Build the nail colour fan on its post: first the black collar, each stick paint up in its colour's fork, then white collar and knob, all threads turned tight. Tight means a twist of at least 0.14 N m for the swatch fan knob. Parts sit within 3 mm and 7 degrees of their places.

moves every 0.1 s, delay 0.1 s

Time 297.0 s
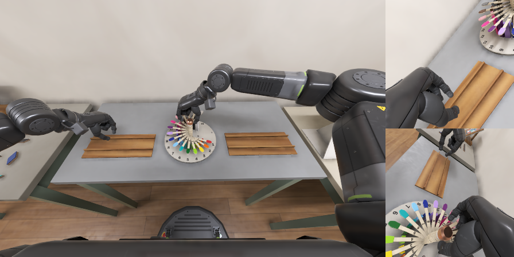C551 R497602344500600500402500520028t515517624i515577626m506544574r490540566l479539559e592546308 L418606328500600500466500406009t515470624i515436626m507457574r490460566l479461559e365553241 E500549

R490499495
R491499493t501508500
R489499494t502511500
R488499498t502513500
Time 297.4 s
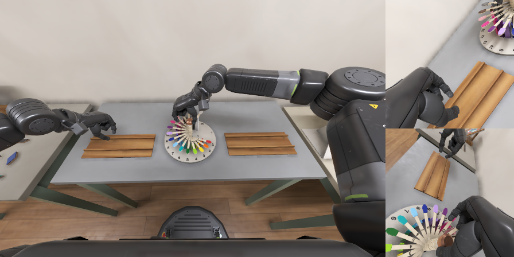C551 R493602342501600500402501520038t514507625i515577626m506544574r490540566l479539559e588545310 L418606328500600500466500406009t515470624i515436626m507457574r490460566l479461559e365553241 E500549

R488499503t501516499
R491499509t498518499
R494499513t494518498
R501500516t491512498
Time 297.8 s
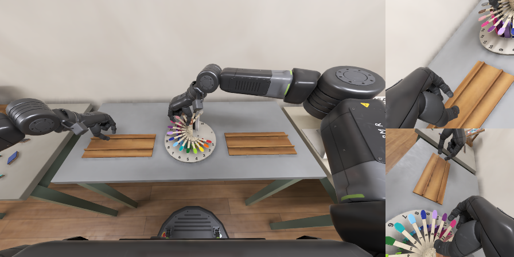C551 R489601344501600500402501521022t521523624i515577626m506544574r490540566l479539559e584546312 L418606328500600500466500406009t515470624i515436626m507457574r490460566l479461559e366553241 E500549

R507500514t491504499
R512500509t495499500
R515499504t497495501
R518499500t499493501e514500495
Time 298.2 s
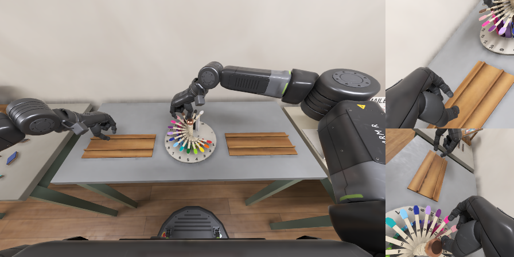C551 R491602348500600500402500520017t512528623i515577626m506544574r490540566l479539559e584547311 L419607328500600500466500406009t515470624i515436626m507457574r490460566l479461559e366553241 E500549

R521499497t501491501e516498494
R518499489t502490501e517496493
R511498482t503493501
R505499484t503496501
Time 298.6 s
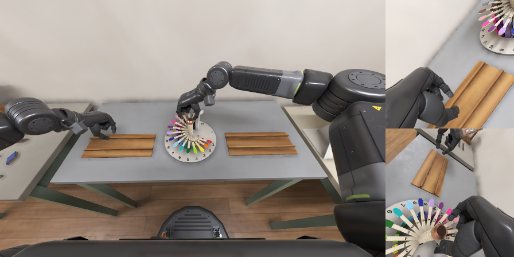C551 R498601346500600500402500520026t512519624i515577626m506544574r490540566l479539559e590546309 L418606328500600500466500406009t515470624i515436626m507457574r490460566l479461559e366553241 E500549

hold
Rt501500500
hold
hold
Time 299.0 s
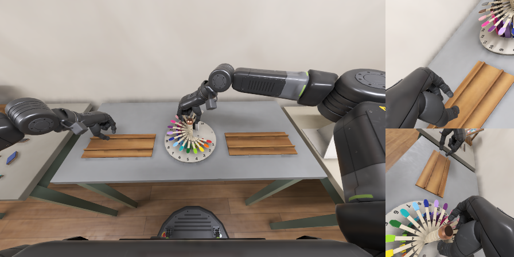C551 R498601343500600500402500520029t515517624i515577626m506544574r490540566l479539559e593546308 L418606328500600500466500406009t515470624i515436626m507457574r490460566l479461559e366553241 E500549

hold
R503499498t500503500i500497500
R504499498t500505500i500494500
R504499498
Rt500504500i500494500
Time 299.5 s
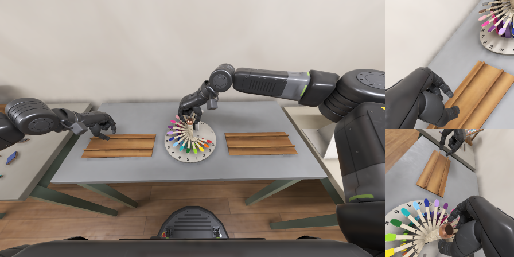C551 R499601343500600500402500520024t515520624i515573626m506544574r490540566l479539559e593546308 L418606328500600500466500406009t515470624i515436626m507457574r490460566l479461559e366553241 E500549

Rt500504500i500494500
Rt500504500i500494500
Rt500504500i500494500
Rt500504500i500494500
